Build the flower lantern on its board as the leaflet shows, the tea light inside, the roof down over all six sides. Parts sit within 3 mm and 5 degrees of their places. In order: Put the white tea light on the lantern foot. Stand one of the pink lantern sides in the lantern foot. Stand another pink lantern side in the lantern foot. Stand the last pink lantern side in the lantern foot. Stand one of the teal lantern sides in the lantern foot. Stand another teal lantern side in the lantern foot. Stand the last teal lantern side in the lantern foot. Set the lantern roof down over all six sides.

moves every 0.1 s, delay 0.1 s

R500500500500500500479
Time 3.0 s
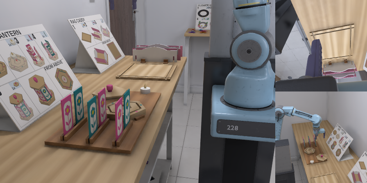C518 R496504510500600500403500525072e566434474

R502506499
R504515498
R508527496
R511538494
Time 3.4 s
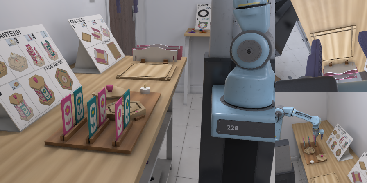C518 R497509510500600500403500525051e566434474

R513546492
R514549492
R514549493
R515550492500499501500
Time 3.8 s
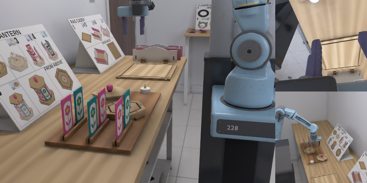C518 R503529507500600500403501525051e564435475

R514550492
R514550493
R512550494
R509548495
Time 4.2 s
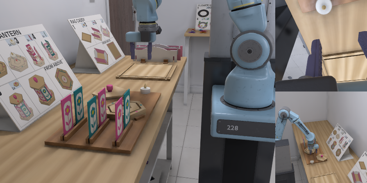C518 R509552503500600500403500524051e557437479

R506540497
R503530498
R502517499
R501507500
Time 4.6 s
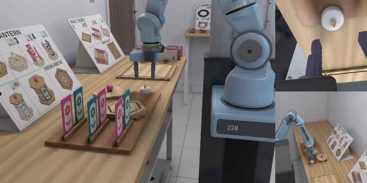C518 R511567502500600500403500524051e545443485

R500501500
hold
hold
hold
R499506497501500499500
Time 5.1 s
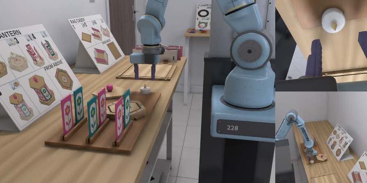C518 R511568502500600500403500524051e543444486

R498512493
R499518494
R500521498
R497518501
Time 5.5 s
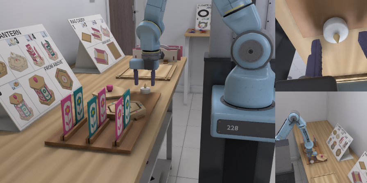C518 R511574500501600501403500524051e538447486

R494513501
R496506501
hold
hold
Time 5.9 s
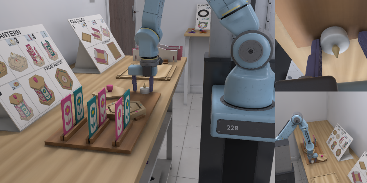C518 R509579501501600501403500524051e533451489

R500500500500499500477
hold
hold
hold
hold
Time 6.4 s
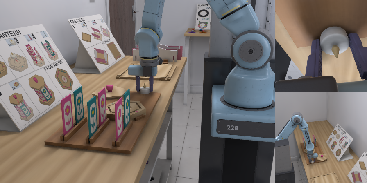C518 R509579501501600501403500523036e533451489

hold
R500498500
R500494500500500500490
R500488500
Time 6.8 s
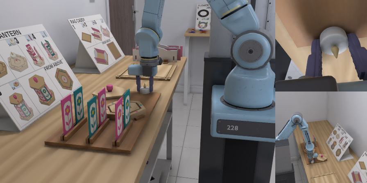C518 R509579501501600501403500524035e533451489

R500484500
R499482498
R495486486
R489491472
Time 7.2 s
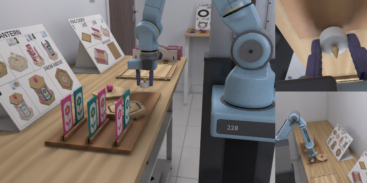C518 R509572500500600501403500523035e538447486

R485494462
R484495457
R484497456499501500500
R483499456
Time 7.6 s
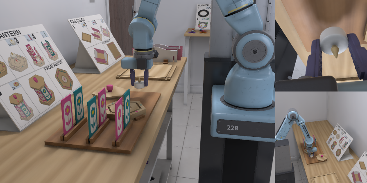C518 R504569485501600501403500523035e538445475

R483502456
R484503457
R484505459
R486506462
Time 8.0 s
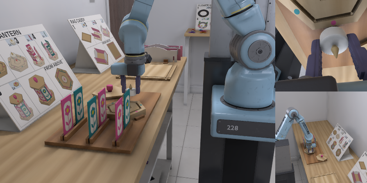C518 R497569466501600500403501524035e534446464

R489506470
R493504480
R496502490
hold
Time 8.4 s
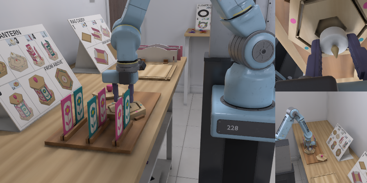C518 R492572453501600500403501524035e530449456

hold
hold
R502503501
R504506501
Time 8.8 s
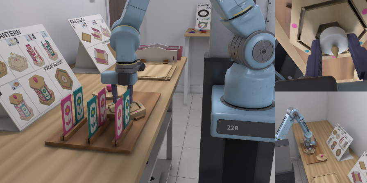C518 R492572452501600500403500524035e530449455

R503507500
R501507500
R500506500
R500504501
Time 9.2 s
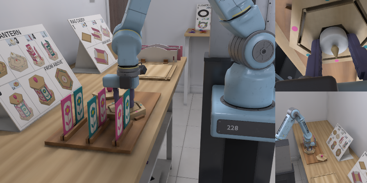C518 R493575452501600500403501524035e528451455

hold
hold
R500502500500500500511
hold
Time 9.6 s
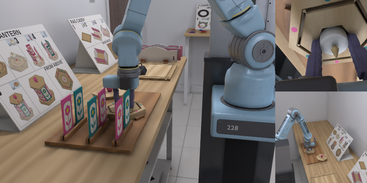C518 R493575452500600500403500524035e527451455

hold
hold
R501498500
R502492500
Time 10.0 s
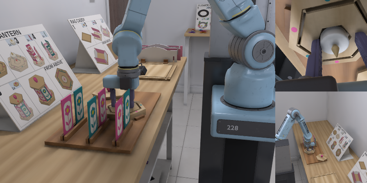C518 R493575452500600500403500524046e527451455

R502484500
R502476500
R497468495500500500471
R491461488
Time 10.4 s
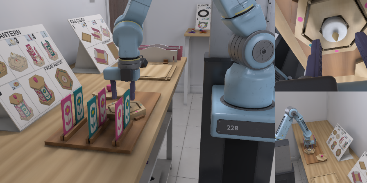C518 R493567452500600500403500524046e533447456

R486459480
R481462474
R476473467
R472488462
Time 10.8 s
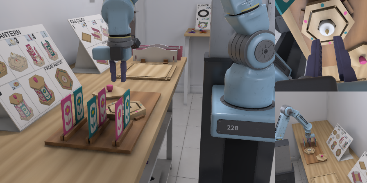C518 R486550442500600500403500524017e543442454

R474500465
R482507475500500501500
R490508486
R496505495500500500500
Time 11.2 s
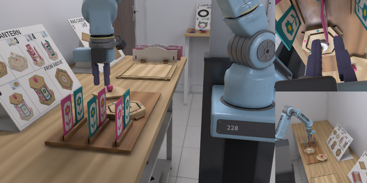C518 R477550429500600500403500524017e537446447

R499501499
hold
R500500500
R500502500
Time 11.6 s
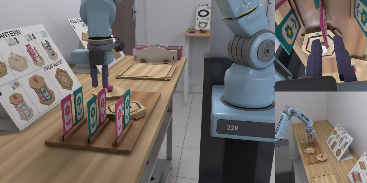C518 R476551429500600500403500524017e536447446

R500505500
R500513500500500501500
R500522500
R498526500
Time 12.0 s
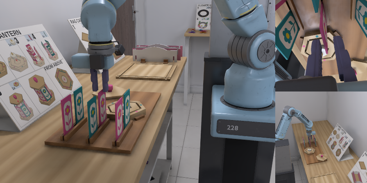C518 R476555429499600500403499524017e534448446

R495522501
R494514502
hold
hold
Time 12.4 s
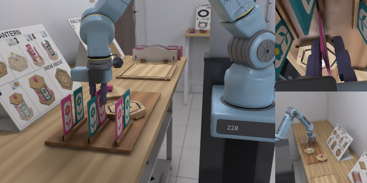C518 R474563429499600500403499524017e528452444

R501500500500500500482
hold
R500500500
hold
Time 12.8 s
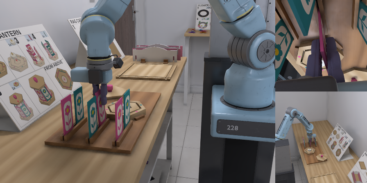C518 R475563429499600500403499524003e528452444

hold
hold
R500499500
R500494500
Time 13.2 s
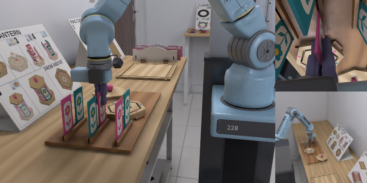C518 R475563429499600500403499524001e528452444

R500487500
R500481500
R500479502500499500500
R501486509500493500500
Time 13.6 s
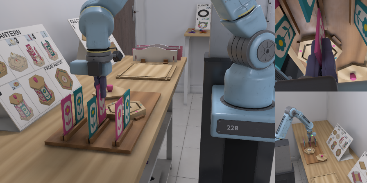C518 R475557429499600500403499524001e531450445

R502496516500486500500
R502500519500484499500
R503500519500483499500
R503500520500483500500
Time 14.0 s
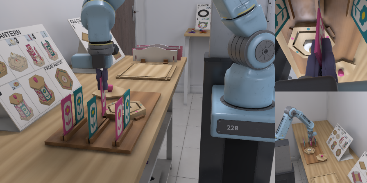C518 R475554436500600500400500504001e533448450

R503501520500483500500
R502501520500484500500
R502502519500485500500
R502502519500490500500
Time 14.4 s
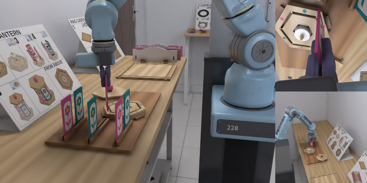C518 R476555445500600500402500479001e533447456

R502503517
R502502510
R501501503501500500500
hold
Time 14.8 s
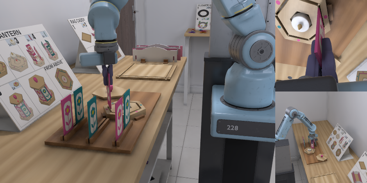C518 R477556450500600500404500473001e533447460

hold
R499502500
R499505499
R499508499
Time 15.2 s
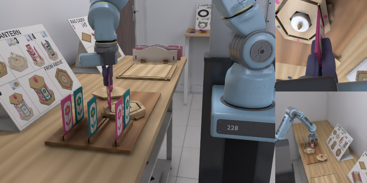C518 R477556450500600501404500473001e533447460

R500509499
R500510500
R500510500
R500507500
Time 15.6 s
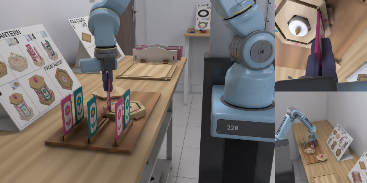C518 R477561450500600501404500473001e531448459

hold
hold
R501501500500500500510
R501501500500500500509
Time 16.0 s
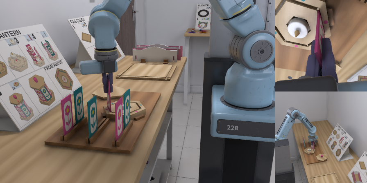C518 R477562450500600501404500473002e529449459

R502498500
R502494501
R502485501
R501477500
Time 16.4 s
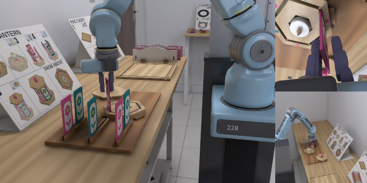C518 R478560450500600501404500473015e531448460

R501471500
R499471498500501500503
R490482486500507500500
R480494472500513500500
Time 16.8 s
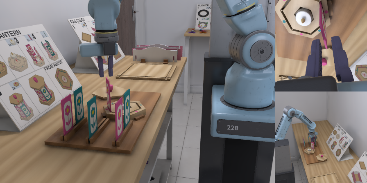C518 R477548449499600501403499475017e538444460

R476500465500516499500
R477501465500517499500
R476502465500517500500
R476503465500517500500
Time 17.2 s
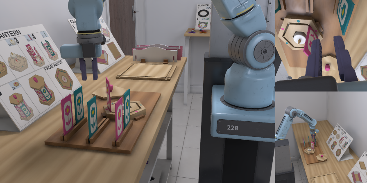C518 R467548434500600501400500499018e532448452

R477504466500517500500
R478506468500515501500
R482507474500510501500
R488506482499504500500
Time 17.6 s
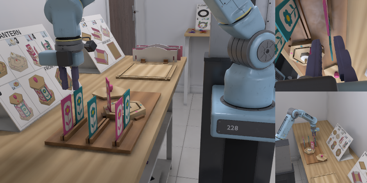C518 R458550420500600501403500522018e524456442

R493503491
hold
hold
hold
R501503500
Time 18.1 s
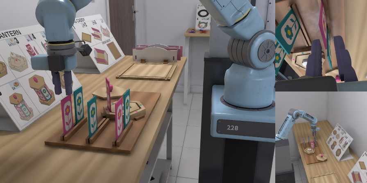C518 R455551416501600500403500524018e521459440

R501508500501500500500
R501518500
R500526500
R497525501
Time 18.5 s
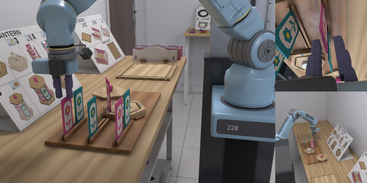C518 R455555416500600501403500524018e520460439

R494518501
R495509501
R498503501
hold
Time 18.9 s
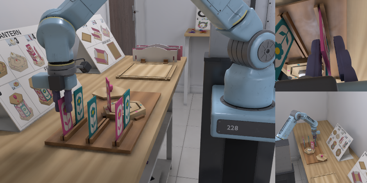C518 R454563417501600501403500524018e516465438

R500500500500500500482
hold
hold
hold
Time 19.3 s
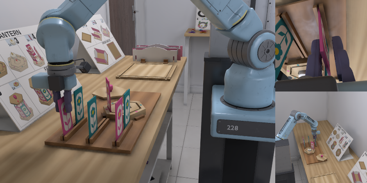C518 R454563417500600501403500524011e516465438

hold
hold
R500499500
R500494500
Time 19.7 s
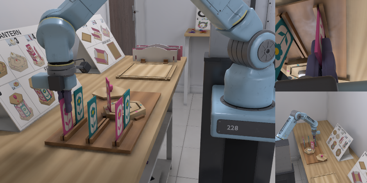C518 R454563417500600501403500524001e516465438

R500487500
R500481500
R500476500500501500500
R500468500500504500500
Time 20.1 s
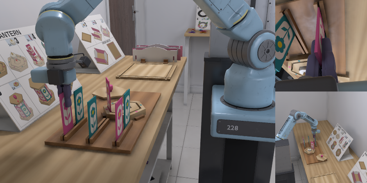C518 R454558417500600501403500524001e518462439

R500461500500508500500
R500455500500511500500
R502452501500513500500
R512460508500513500500
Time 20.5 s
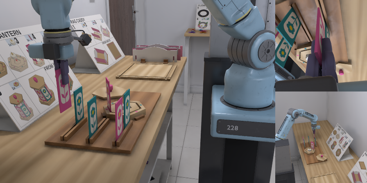C518 R454541417500600501406500535001e524457440

R524469516500512500500
R534483522500512499500
R539495526500512499500
R542500527500513500500
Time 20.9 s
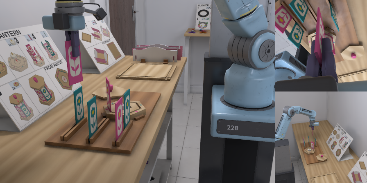C518 R463528423500600500415500552001e536447443

R542501527500512500500
R539510525500510499500
R535522523500508499500
R529533518500504500500
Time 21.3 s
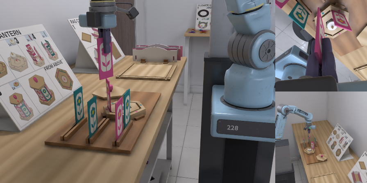C518 R481530435500600500426500567001e550439450

R523540515
R519541513
R518539512
R515530509
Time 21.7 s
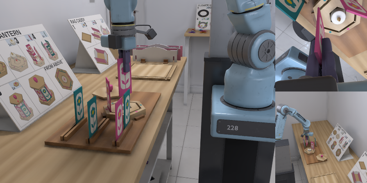C518 R492546442501600500428501570001e550439451

R510520506
R505510504
R501503501
hold
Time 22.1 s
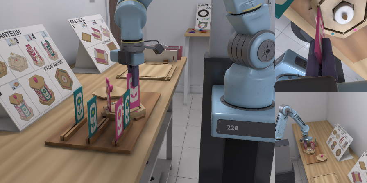C518 R496556445500600500428500570001e546441451

hold
R500502500
R501505500
R501508500
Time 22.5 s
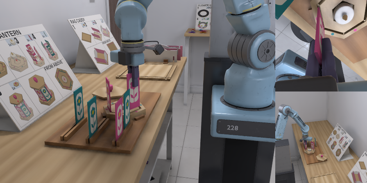C518 R496556445500600500428500569001e546441451

R500509500
R500510500
R500511500
R500507500
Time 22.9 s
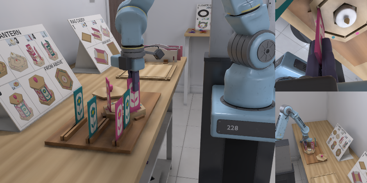C518 R497560445500600500428500569001e543442450

hold
hold
R500501500500501500510
R501501499500501500509
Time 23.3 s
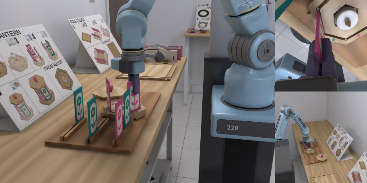C518 R497562445500600500428500569001e542443450

R502499499500500500500
R502495498
R502486498
R502476498
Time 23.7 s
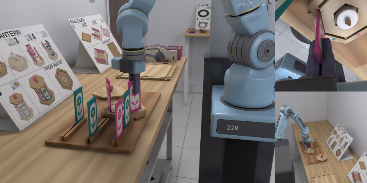C518 R497561445500600500428500570001e543443449

R500470499
R499470497500499500503
R496481484500493500500
R493494470500486499500
